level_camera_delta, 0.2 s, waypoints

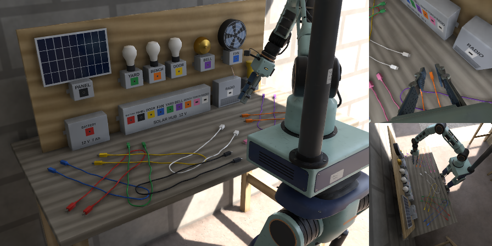R 233 594 1504, -49 87 -6, -10 1 99, 32. Base. Camera 684, -1 43 90, 100 3 0

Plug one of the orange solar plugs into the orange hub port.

R507507510500496502500
